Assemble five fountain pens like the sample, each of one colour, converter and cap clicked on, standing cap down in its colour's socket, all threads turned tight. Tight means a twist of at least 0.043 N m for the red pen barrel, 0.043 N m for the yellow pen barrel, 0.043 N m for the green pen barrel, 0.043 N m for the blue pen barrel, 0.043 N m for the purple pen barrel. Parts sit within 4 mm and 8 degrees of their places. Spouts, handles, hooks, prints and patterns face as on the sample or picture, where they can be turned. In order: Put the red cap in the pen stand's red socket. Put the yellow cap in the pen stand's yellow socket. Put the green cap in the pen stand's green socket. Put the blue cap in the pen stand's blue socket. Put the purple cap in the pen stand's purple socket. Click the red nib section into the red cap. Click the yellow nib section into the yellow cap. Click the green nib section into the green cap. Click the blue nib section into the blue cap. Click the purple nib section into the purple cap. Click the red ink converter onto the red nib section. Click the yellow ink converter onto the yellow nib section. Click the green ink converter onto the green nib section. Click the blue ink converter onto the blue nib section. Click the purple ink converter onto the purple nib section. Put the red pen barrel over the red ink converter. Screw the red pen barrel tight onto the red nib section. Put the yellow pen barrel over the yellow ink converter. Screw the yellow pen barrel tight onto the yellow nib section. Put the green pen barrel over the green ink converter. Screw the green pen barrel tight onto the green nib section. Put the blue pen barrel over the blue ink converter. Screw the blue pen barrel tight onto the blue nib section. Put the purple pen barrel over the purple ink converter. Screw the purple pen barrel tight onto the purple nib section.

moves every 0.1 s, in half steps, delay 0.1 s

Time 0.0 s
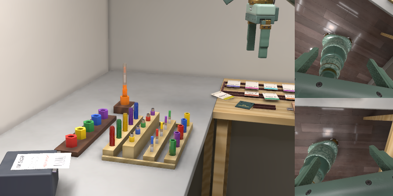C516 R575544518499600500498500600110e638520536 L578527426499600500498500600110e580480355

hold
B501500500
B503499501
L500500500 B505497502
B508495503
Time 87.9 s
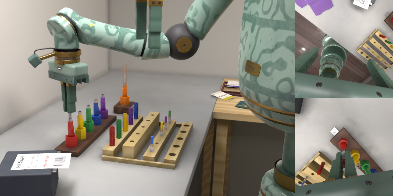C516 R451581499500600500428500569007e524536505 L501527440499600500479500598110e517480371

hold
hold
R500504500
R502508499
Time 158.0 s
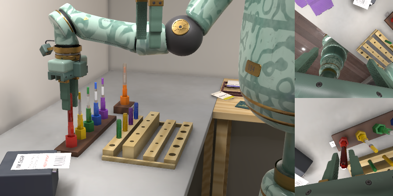C516 R452579499499600500539500592023e522529480 L501527440499600500479500598110e517480371

R499498503
R501496502501496502500e503504510
R500494500501484502500e506510518
R500492500500466500500e505514525
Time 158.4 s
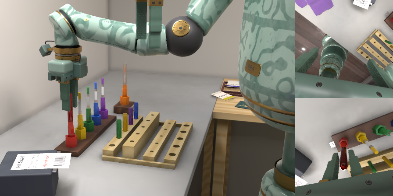C516 R451579499499600500536500593022e522529481 L501527440499600500479500598110e517480371

R500494500500436500500e505514527
R500498500500410500500
R502500499500398500500
R502500499500396500500e504512530
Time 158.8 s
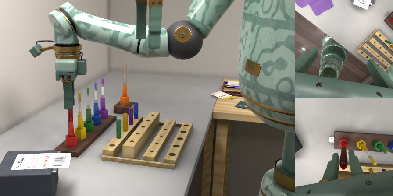C516 R451578499499600500475499597022e523532487 L501527440499600500479500598110e517480371

R500498500500396500500
R503500501499396498500
R502500499499396498500
R502500499500396500500
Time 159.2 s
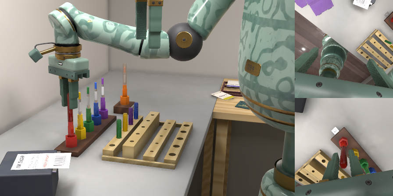C516 R451578499499600500415499552022e524534494 L501527440500600500479500598110e517480371

R500498500500396500500
R500498500500396500500
R502500499500396500500e501506541
R503500501500396500500
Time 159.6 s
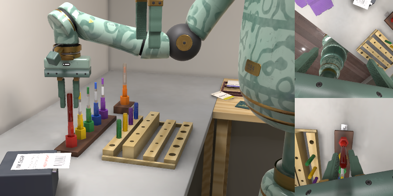C516 R451578499499600500403499478022e524535501 L501527440500600500479500598110e517480371

R501498502500396500500
R500498500500396500500
R502500499500396500500e498496543
R503500501500398500500
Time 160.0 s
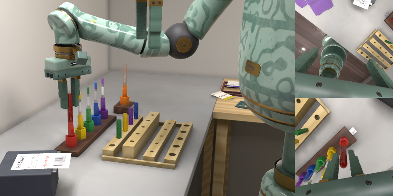C516 R452578499499600501438500421022e523535507 L501527440499600500479500598110e517480371

R501500502500412500500e499498519
R500498500497430499500
R502498499497460499500e500500500
R501498502500486500500
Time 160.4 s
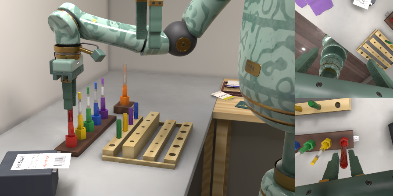C516 R452578499499600500495500400022e523535513 L501527440500600500479500598110e517480371

R502500499
hold
R500500500500500500487
hold
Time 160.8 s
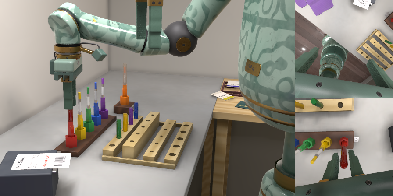C516 R452578499499600500496500400020e523535512 L501527440500600500479500598110e517480371

hold
hold
R500498500500504500500
R500498500500516500496
R500498500500534500504
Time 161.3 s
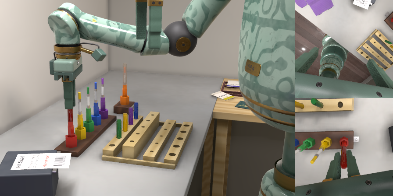C516 R452578499499600500493500400013e523535512 L501527440499600500479500598110e517480371

R502500499501564502500
R502500499501590502500
R500500500500602500500e504504460
R500500500500604500500
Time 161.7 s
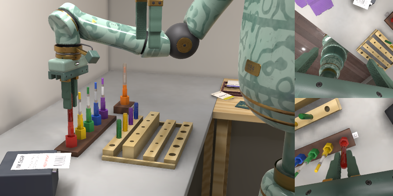C516 R452578499499600500452499412013e524536507 L501527440500600500479500598110e517480371

R500502500500604500500
R500502500501602502500e502496460
R500504500500602500500
R500504500500604500500
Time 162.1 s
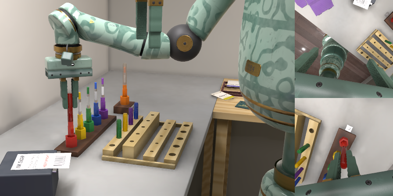C516 R452578499499600500405499470013e524535498 L501527440499600500479500598110e517480371

R500504500500604500500e499494463
R500506500500604500500
R500506500500604500500
R500506500500604500500e498490473
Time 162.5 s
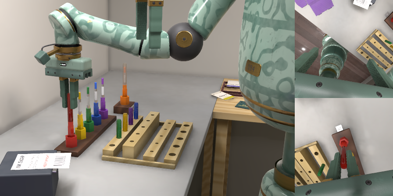C516 R452578499499600500416499554013e523533488 L501527440499600500479500598110e517480371

R500506500500604500500
R499506503500604500500
R501506502500604500500
R501506502501602502500e502500492
